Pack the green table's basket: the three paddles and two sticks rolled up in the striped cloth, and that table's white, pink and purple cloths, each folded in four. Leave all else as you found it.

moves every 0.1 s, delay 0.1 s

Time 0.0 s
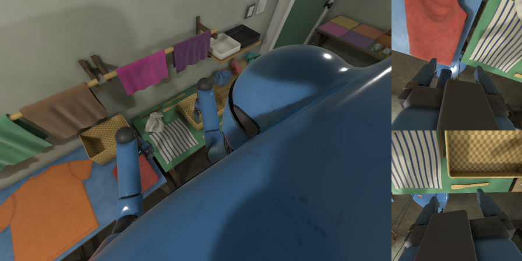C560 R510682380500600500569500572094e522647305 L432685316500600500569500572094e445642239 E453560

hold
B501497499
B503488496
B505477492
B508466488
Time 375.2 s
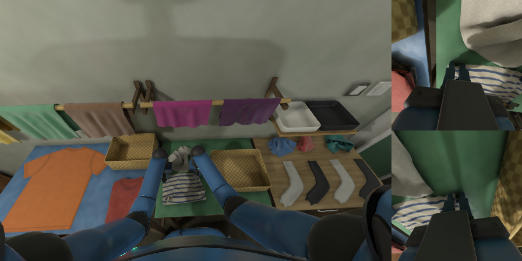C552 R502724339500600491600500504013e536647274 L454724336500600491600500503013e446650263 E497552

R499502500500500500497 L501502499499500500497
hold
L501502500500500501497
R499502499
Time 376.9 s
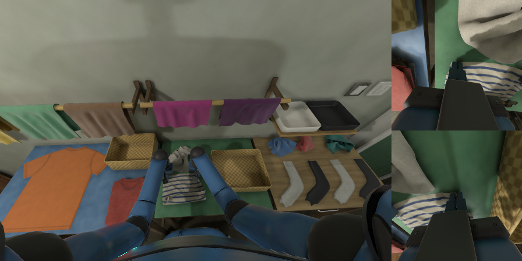C552 R501721337500600495600500503007e537648271 L456722334500600495600500504002e446651259 E497552

R501489494505500500500 L500488494504500500500
R501489493504500500500 L500489493505500500500
R501489493504500500500 L501489492505500500500
R502488492505500500500 L502488491505500500500
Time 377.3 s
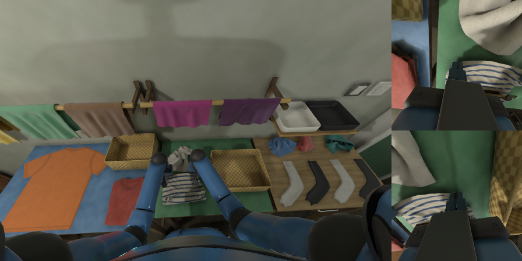C552 R502717335500600501600500503007e539650264 L456717331500600501600500504002e445653252 E497552

R502488491505500500500 L502488491505500500500
R501488490506500501500 L501488490505500500500
R501489489506500501500 L501489489506500500500
R502490489506500500500 L501490489506500501500
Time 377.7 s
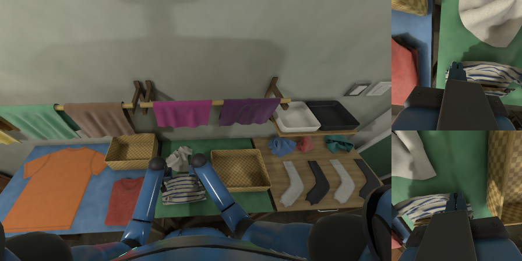C552 R502711330499599511600501503007e543652256 L457711327500599510600499504002e444654243 E497552

R501491489506500500500 L501491489506500501500
R501492487506500500500 L502491488507500500500
R502493486507500500500 L502492487507500500500
R502493485508500501500 L502493485507500500500
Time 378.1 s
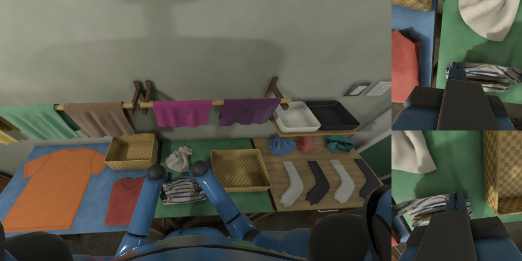C552 R503708326499598519600500503007e547653248 L457708322500598519600500504002e442653232 E497552

R502493484508500501500 L502494484508500500500
R502494485507500500500 L502494484508500500500
R501495486507500500500 L502495485507500501500
R501496488506500500500 L501496488506500501500
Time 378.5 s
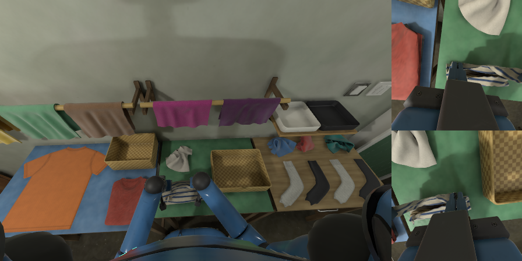C552 R503704318499595532600500503007e554654239 L458704315499595532600499504002e438652220 E497552

R501497492505500500500 L501497492505500500500
R501498496 L500498496
hold
hold
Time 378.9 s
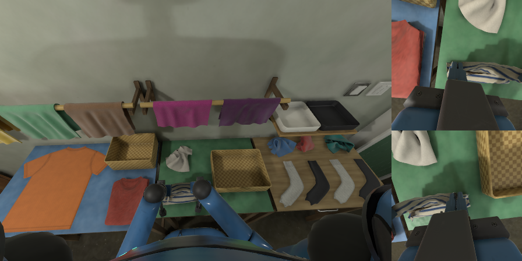C552 R504703315499593538600500503007e559653235 L458703312499593537600500504002e435650213 E497552

hold
hold
R500500496 L501500496501500500500
R500501493501500500500 L501501493
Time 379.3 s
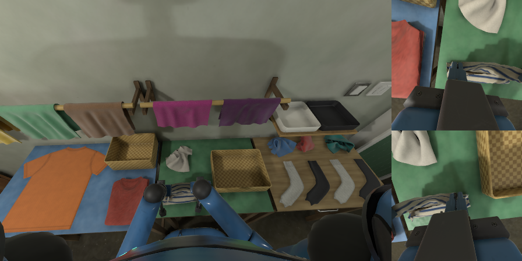C552 R504703315499593537600500503007e559653234 L458703311499593537600500504002e435650213 E497552

R501501491502500500500 L501501490502500500500
R501501490503500501500 L501500490503500500500
R501501489503500501500 L501500489503500500500
R501501489502499500500 L502501488503500500500
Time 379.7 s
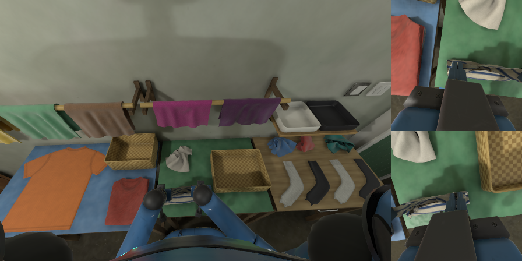C552 R504704311498591541600501503007e562652232 L459704307499591540600500504002e433648209 E497552

R502502489502499500500 L501502488502500501500
R501502489503500500500 L501502489502500500500
R501504489503500500500 L501503489503500500500
R501505489503500500500 L501505489503500500500
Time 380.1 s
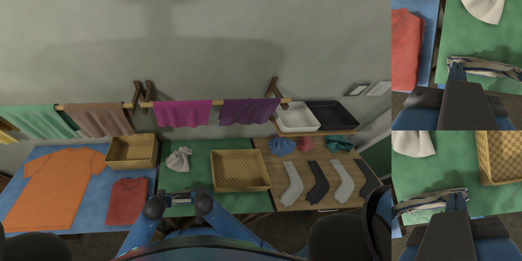C552 R505704306498590544600500504007e567651229 L459704302499590543600500504002e428645204 E497552

R501507488503500500500 L501507489503500500500
R500509489503500500500 L501509489504500500500
R501510491503500500500 L501510490503501500500
R501510492502500501500 L501510491502501500500
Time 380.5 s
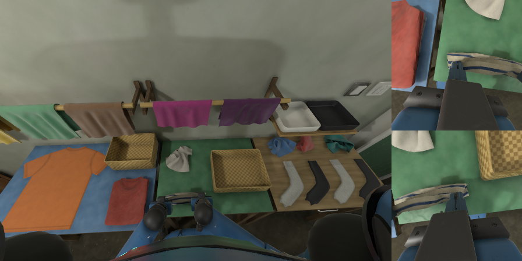C552 R505708301498587548600500504007e572650229 L459708297498587548600500504002e422643201 E497552

R501510493502500501500 L501510493502500500500
R500510494502500500500 L500511494502500500500
R501510495502500500500 L501510495502500500500
R501510495 L501509496502500500500
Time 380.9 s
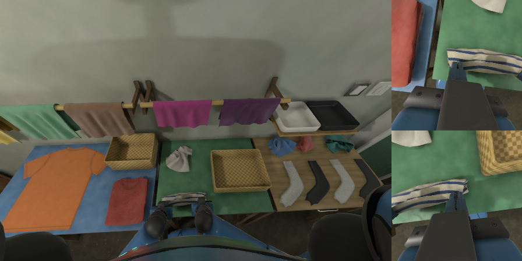C552 R505713298498586551600500504007e575649229 L460713294499586551600500503002e417641200 E497552

R501509496501500500500 L501508497
R500506498 L500507497501500500500
R500503499
hold
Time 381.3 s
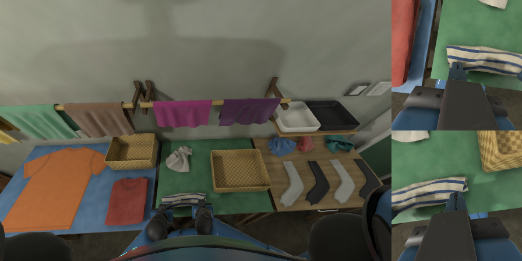C552 R505716297498585553600500504007e576649230 L460716293499585553600500503002e414641202 E497552

hold
R500503500 L500503501499499500500
R500505501499500499496 L500505501498499500510
L499503501498500501506
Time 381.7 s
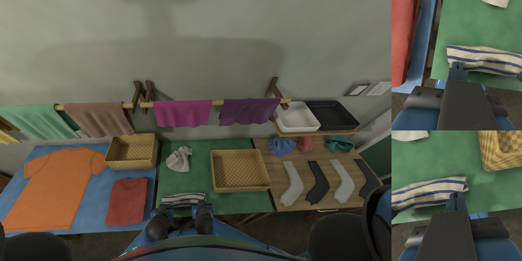C552 R505717297498585552600500504007e576649230 L460717293498585552600500504002e415641202 E497552

R501501500499501500511 L499501500499500501515
hold
R501500500500500500500
L499499500
